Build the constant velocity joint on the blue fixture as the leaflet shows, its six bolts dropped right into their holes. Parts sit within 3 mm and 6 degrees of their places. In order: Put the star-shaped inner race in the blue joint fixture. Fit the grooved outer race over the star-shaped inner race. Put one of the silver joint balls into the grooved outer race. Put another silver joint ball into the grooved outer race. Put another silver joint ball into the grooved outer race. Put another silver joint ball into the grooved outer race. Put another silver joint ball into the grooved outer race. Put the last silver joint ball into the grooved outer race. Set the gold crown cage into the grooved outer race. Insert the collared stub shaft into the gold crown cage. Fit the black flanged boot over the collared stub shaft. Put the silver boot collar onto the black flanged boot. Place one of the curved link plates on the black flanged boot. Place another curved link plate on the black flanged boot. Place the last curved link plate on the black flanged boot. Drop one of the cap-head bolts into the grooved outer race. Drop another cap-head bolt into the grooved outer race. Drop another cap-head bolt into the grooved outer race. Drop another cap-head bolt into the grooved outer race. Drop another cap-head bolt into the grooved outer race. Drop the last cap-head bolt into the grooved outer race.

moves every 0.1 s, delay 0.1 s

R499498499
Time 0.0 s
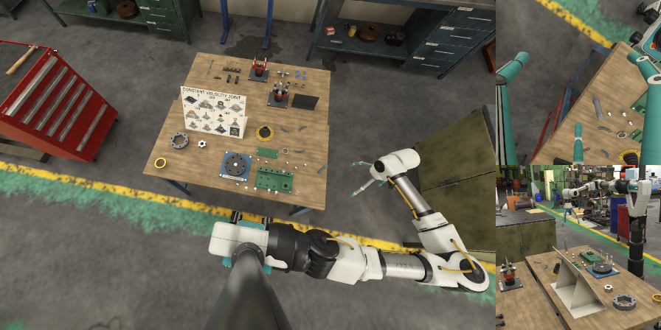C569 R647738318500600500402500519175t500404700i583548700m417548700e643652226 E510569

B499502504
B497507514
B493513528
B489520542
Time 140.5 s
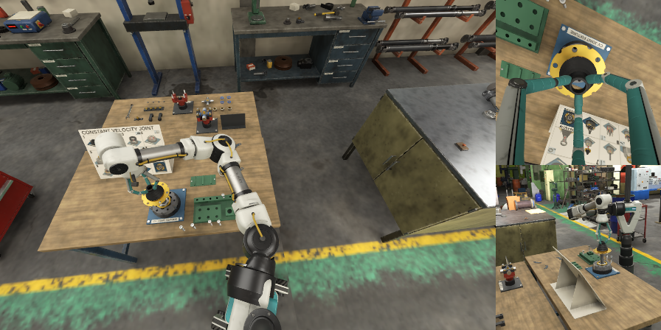C557 R390692347498600501400498503027t500481697i517510698m483510698e475650369 E424556

R501531499t500528490i462478480m539476480
R501526498
R501516498
hold
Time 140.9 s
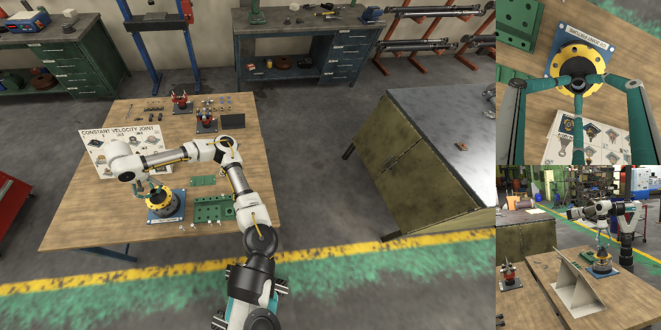C557 R390702346498600501400498503027t500481697i517510698m483510699e477653370 E424556

hold
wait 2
R501498499
R501500499500501500500
R501502500
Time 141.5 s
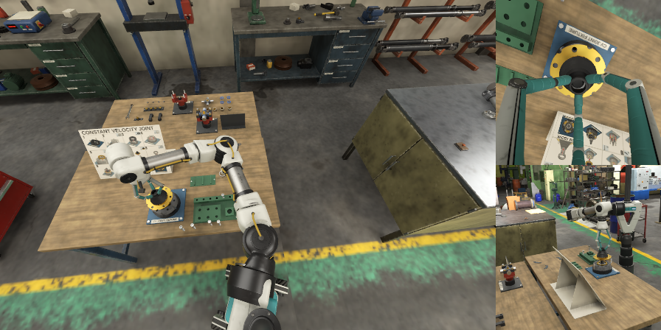C557 R390702347498600501400498503027t500481697i517510698m483510699e477653370 E424556

R501504500
R501504499
R501505499
R501505498
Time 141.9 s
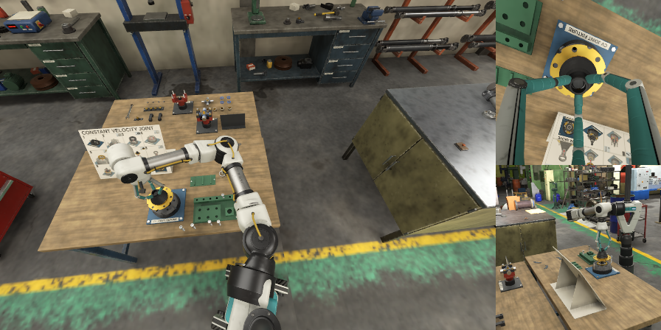C557 R390704347498600501400498504027t500481697i517510698m483510699e478654370 E424556

R501505499
R501505498
R501505498t500527490i461480480m538476480
R500505498
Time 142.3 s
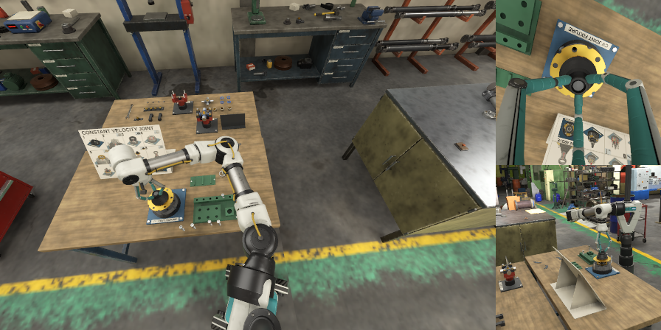C557 R390707347498600501400498504027t500481697i517510698m483510699e478655370 E424556

R500505499
R501505499
R501505499
R501505498t500528490i462478480m539477479
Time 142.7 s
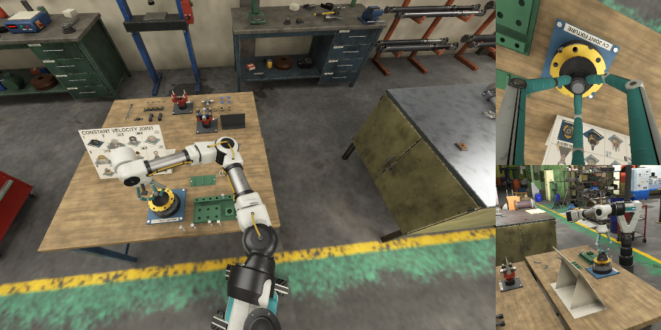C557 R390709347498600501400498504027t500481697i517510698m482509699e478656370 E424556

R501505498
R501505498
R501505499
R501505499
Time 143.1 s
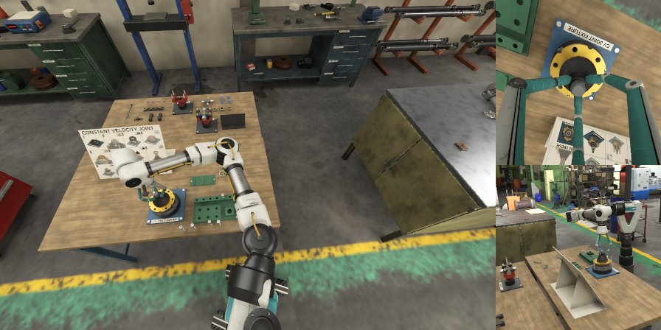C557 R390711347498600501400498504027t500481697i517510698m483510698e479657370 E424556

R501505498
R501505498
R501505498
R501505499
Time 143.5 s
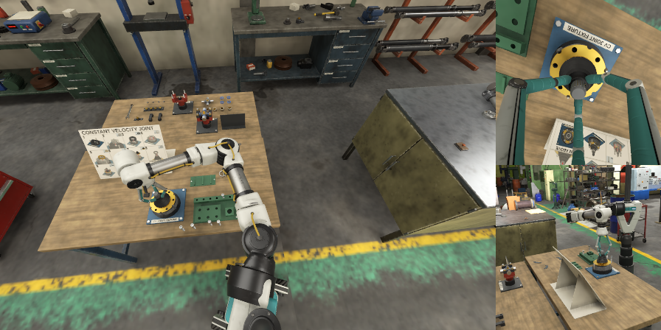C557 R390713347498600501400498504027t500481697i517510698m483510698e479658370 E424556

R501503499
hold
hold
hold
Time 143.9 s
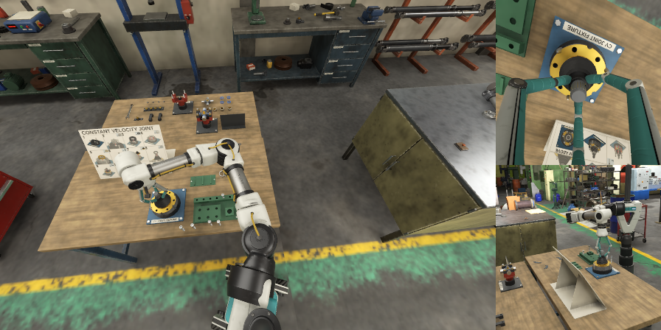C557 R390715347498600501400498504029t500480698i518510699m482511699e479658371 E424556

R501499498t500514496i479488492m521487492
Rt500499500i500500501m500500501
Ri501500500m499500500
Rt500499500i501501500m499500500
Rt500499500i501501499m499500499
Rt500498500i502501500m499501500
Rt500492501i506504501m493504500
Ri506504501m492505500
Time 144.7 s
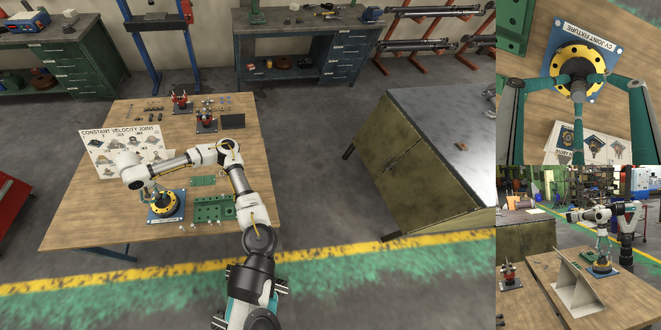C557 R390715347498600501400498504038t500475698i522512699m478513699e479658371 E424556

Rt500495501i505503500
Rt500498500i503501500m498501500
Rt500499500
Rt500499501
hold
Rm501499500
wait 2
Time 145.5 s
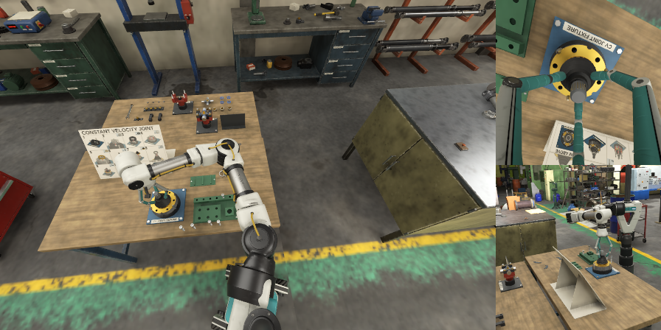C556 R390715347498600501400498504049t500469700i527515699m473516699e479658371 E424556

R501488499
R501475499
R504458499
R508446500t500497499i502502500m498501500e501480500
R518445501t500493499i506504500m494504500
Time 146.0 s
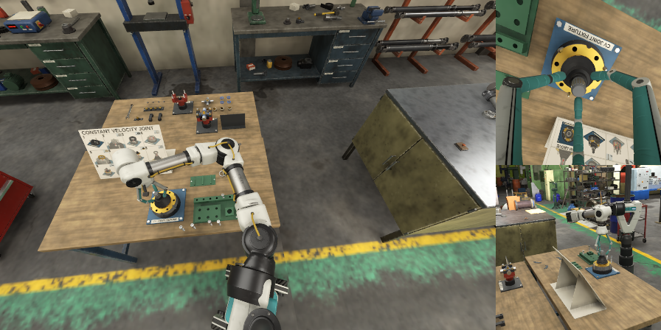C557 R390707347498600501400498504050t500469700i527515699m473515699e479655370 E424556

R529452504t500494500
R543474507
R553496510500500499500
R559515515
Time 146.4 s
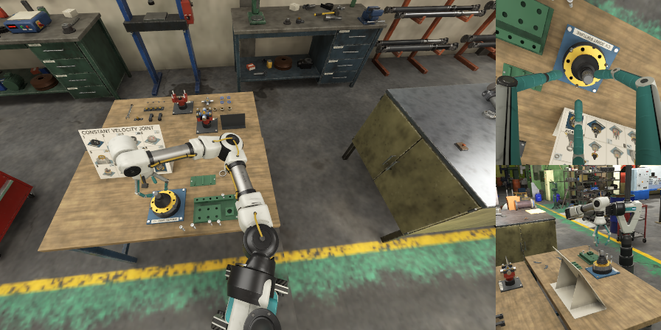C556 R400694349497600501400497504063t500462700i533519699m467519699e488651373 E424556

R560525520
R558530525
R555532530
R552533535
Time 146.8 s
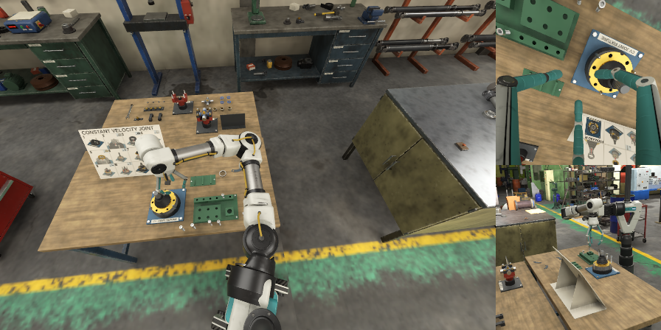C557 R418702356498600501400498504063t500462700i533519699m467519699e509654376 E424556

R549533539500500499500
R547533542
R546533543500500499500
R545533544
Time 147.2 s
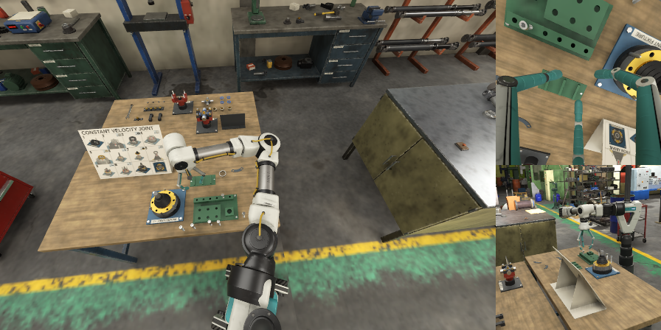C557 R434713368499600500400499504063t500462700i533519699m467519699e528655374 E424556

R545532545
R545532545e542499488
R545532545
R543533543
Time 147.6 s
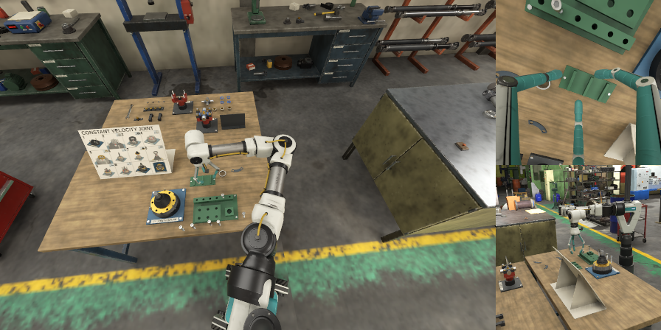C557 R448724383499600500400499504063t500462700i533519699m467519699e542654370 E424556

R540533540
R532531532500500499500
R522526522
R512517511
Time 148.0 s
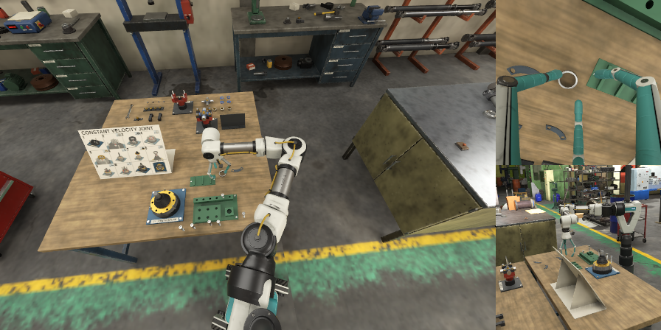C557 R460735395500600500400500504063t500462700i533519699m467519699e548653367 E424556

R506508504
hold
hold
R501499499
